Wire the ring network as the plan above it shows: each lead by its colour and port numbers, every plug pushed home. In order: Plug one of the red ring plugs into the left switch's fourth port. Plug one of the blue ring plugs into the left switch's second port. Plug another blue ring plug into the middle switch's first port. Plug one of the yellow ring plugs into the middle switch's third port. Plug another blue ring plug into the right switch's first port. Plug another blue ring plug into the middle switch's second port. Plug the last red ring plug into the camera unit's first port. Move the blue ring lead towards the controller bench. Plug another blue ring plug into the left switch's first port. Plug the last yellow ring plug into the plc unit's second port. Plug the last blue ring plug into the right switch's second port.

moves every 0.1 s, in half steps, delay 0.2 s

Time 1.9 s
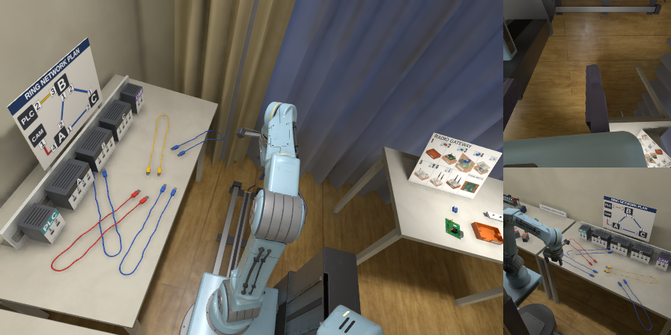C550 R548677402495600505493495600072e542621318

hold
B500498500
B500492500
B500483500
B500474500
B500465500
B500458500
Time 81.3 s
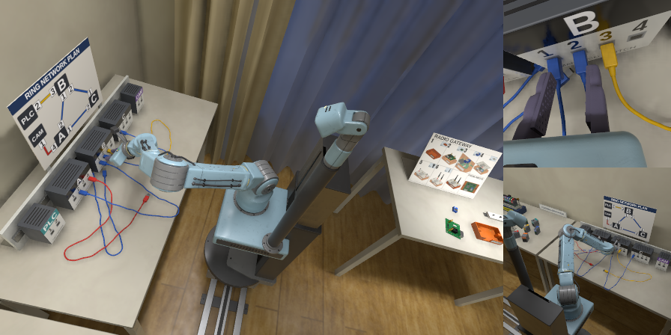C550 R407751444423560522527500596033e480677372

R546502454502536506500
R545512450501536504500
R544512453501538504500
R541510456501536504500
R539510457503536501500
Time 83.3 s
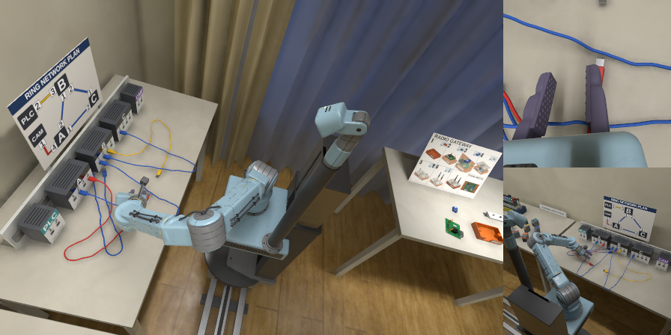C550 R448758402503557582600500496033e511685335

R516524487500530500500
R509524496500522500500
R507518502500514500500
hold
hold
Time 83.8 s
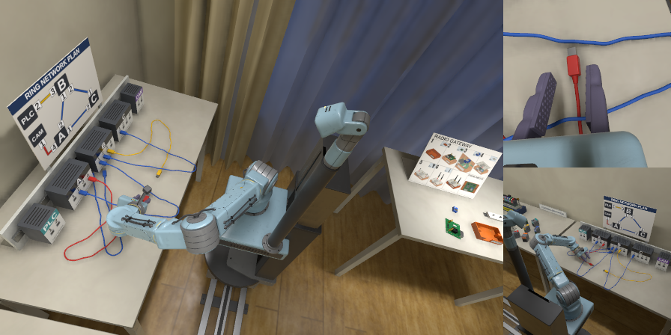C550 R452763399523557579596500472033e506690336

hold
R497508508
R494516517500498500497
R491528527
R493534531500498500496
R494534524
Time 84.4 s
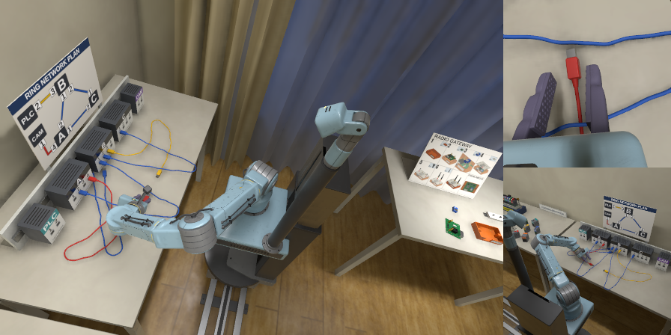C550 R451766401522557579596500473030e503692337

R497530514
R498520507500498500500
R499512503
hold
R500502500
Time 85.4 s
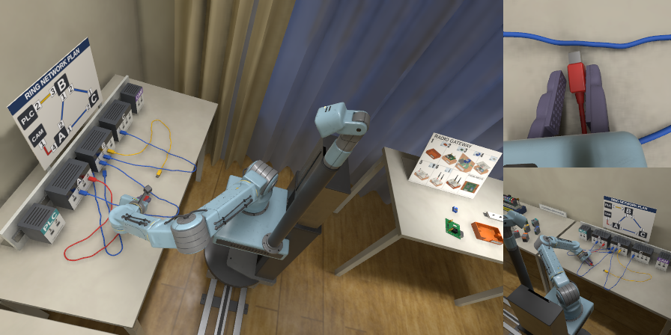C550 R450774406522557579597500474015e500697338

hold
hold
hold
R500490500498498501500
R498478501498494501500e513486495
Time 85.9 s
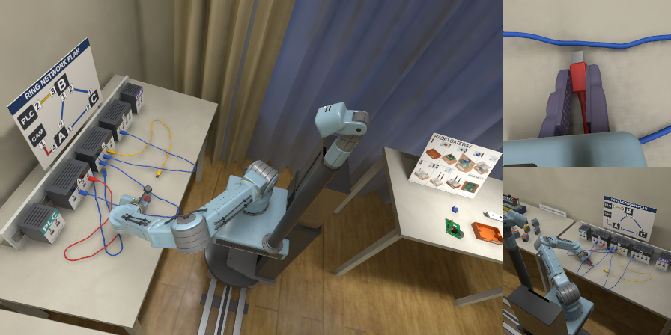C550 R450774406522557579597500474014e500697338

R491456506500488500500
R482442515502482499500
R476436537500474500500
R471442558500472500500
R473458579500472500500
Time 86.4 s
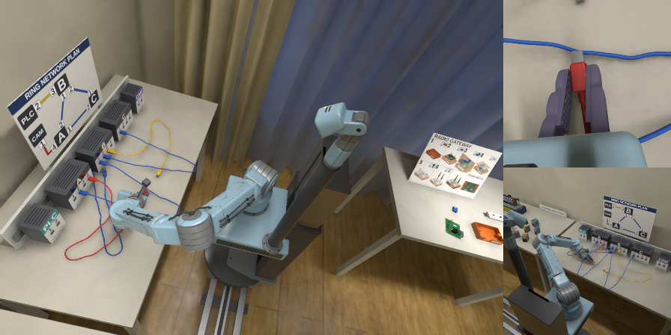C550 R446762410510557581599500488014e503688339

R479476594501470502500
R485490605501470502500e473486530
R487496608500470500500e464492535
R487498610500470500500
R487498610501470502500
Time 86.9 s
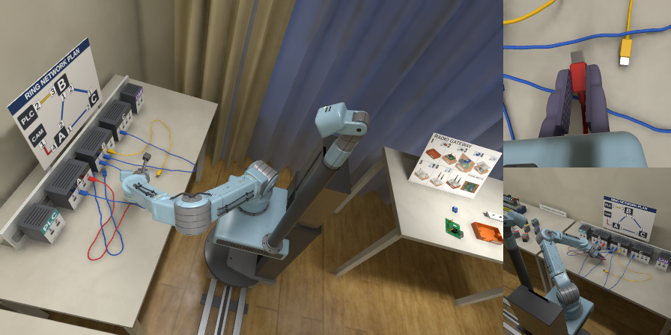C550 R441755435488557581599499514014e497681347

R487498610501470502500
R487500610500470500500
R488500608500468500500
R487498608500468500500
R487498608501466502500
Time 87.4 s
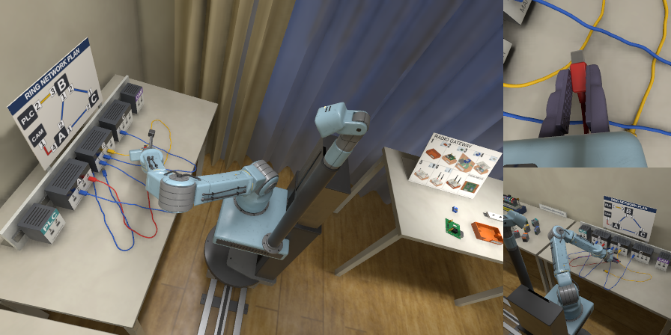C550 R437755465466557575591499541014e483681364

R487498608501466502500e449502610
R487498608500464500500e454496623
R487496608498464501500e463494635
R486498606498462501500e471496640
R487498608501462502500e482496647
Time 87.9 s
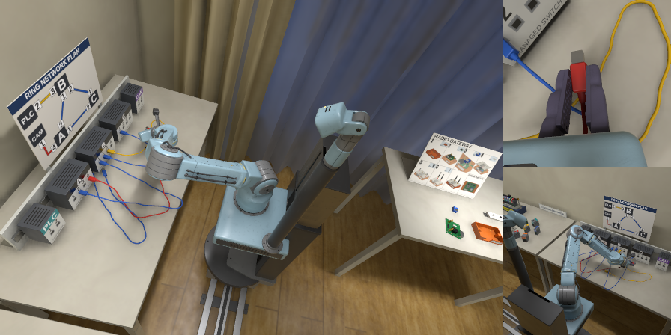C550 R434755494445558560573499568014e470681394

R488498606501462502500e493502647
R487498604500460500500
R486500602500460500500
R484504596498462501500
R476512576500464500500
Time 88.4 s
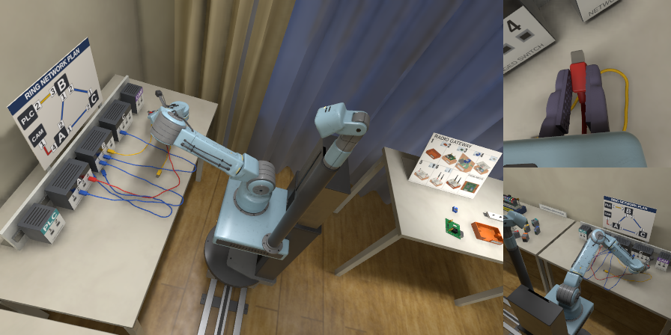C550 R431755522427558537545499589014e469682433

R465520554500466500500
R458526529500472500500
R458524514500482500500
R467516502500490500500
R479508502500496500500
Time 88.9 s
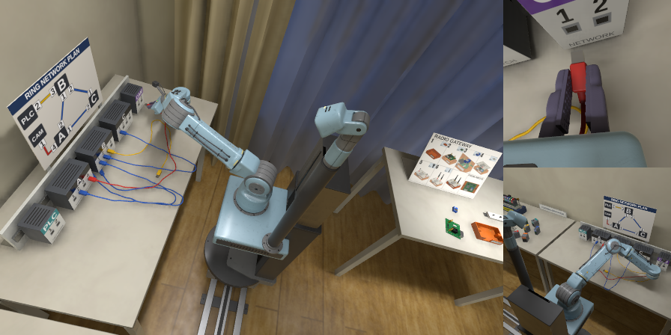C550 R422760534420558516519500598014e472692455

R490502502501498502500
R496500501
hold
hold
R492500501
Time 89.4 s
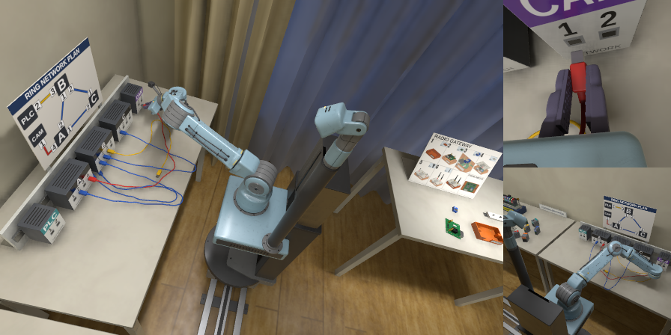C550 R419761535420558514517500599014e472694456

R486500501500498500500
R486500501
R487500501
R487500501
R488500503
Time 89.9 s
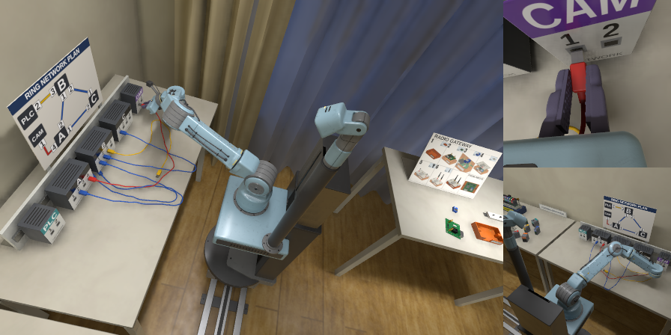C550 R416761535420558513516500599014e472695456

R484498502
R478498504
R472500505
R470500505
R470500505
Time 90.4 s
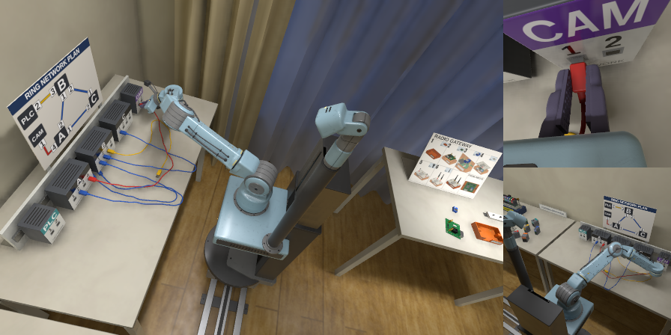C550 R414761536420559512515500599015e472696457

R480500504
R492498501
R502498499
R504498499
R504498499
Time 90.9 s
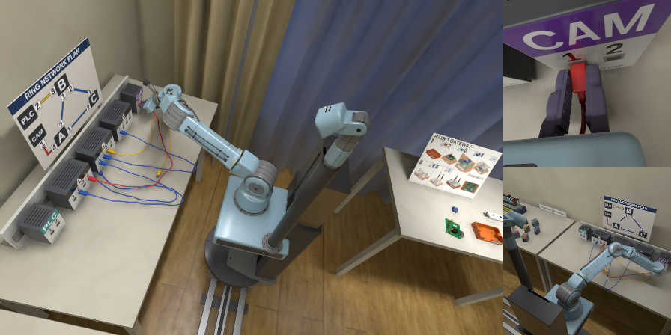C550 R413761536420558513516500599014e472696457

hold
hold
R500500500
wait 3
R500500500500500500510
R500500500500500500506
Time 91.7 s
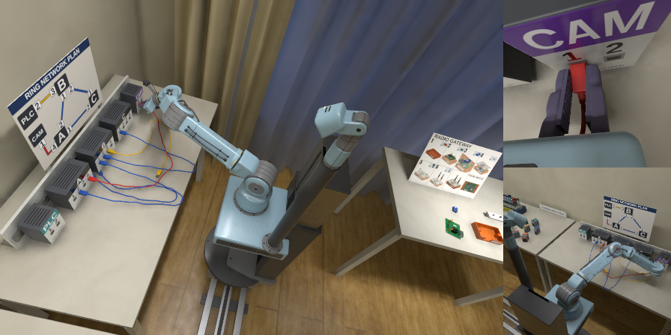C550 R413761536420558513516500599014e472696457

hold
hold
R504496499
R508490499
R516478496500496500506
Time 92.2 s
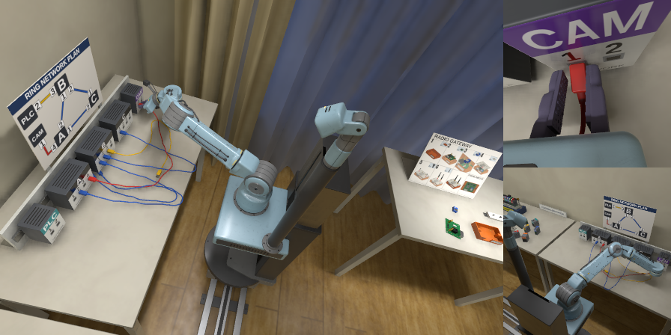C550 R413761536420558513516500599021e472696457

R528462494500490500500
R537452484500486500511
R543456466500480500500
R545470444500478500500
R545488424500478500500
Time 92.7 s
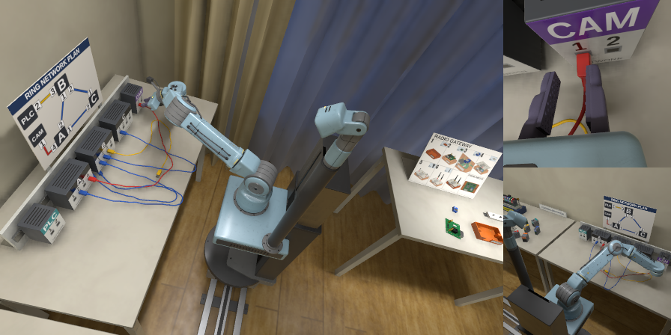C550 R420752533419558507508500600034e475686456

R543500408502480499500
R542506400502480499500
R542506400500478500500e499468453
R542508400500478500500e500472457
R540510400502478499500
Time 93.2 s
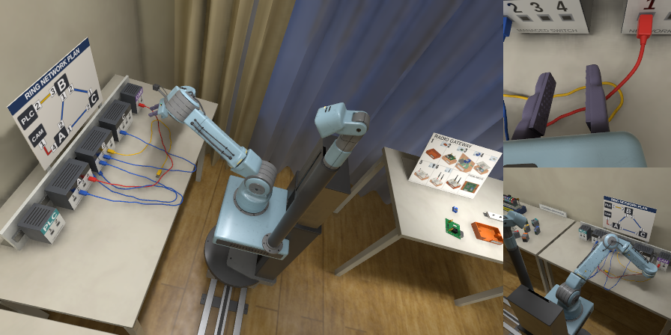C550 R432750511419558492489499599034e476674446

R542508398501476497500
R543508397499474498500
R544508399500472500500
R546510398500470500500
R544510399499468498500e498490462
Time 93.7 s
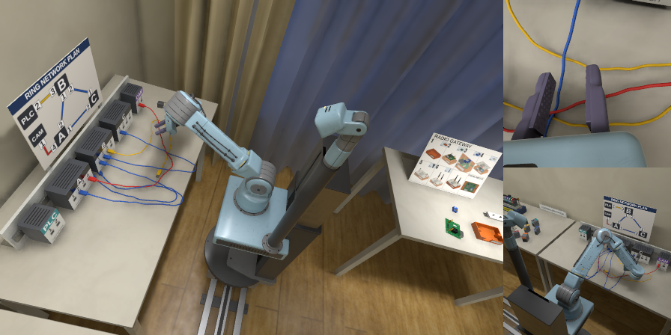C550 R444752484423558475467498595034e478666436

R544510399499468498500e497496458
R545512396501466497500
R546512398501464497500
R545510401499464498500
R546510403499464498500
